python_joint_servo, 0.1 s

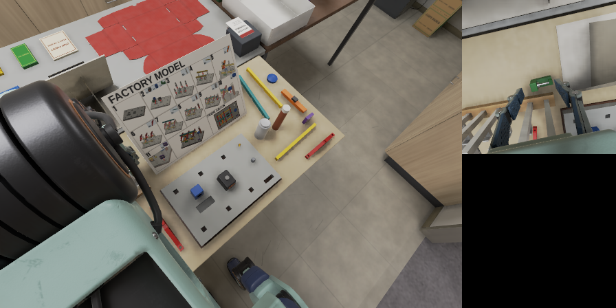R joints 0 56 1 85 -1 39 -2, 594 11 71, 0 0 -100, 7 -100 0, 78. Torso joints 454. Base. Camera 251 -55 741, 24 -32 -92, -63 -77 10
arm.servo_j([-0.005, 0.977, 0.020, 1.487, -0.021, 0.677, -0.041])
arm.gripper.move(0.078)
torso.move(0.454)
base.move(0.000, 0.000, 0.000)

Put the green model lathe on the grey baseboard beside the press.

arm.servo_j([0.002, 0.998, 0.019, 1.477, -0.019, 0.667, -0.041])
arm.gripper.move(0.072)
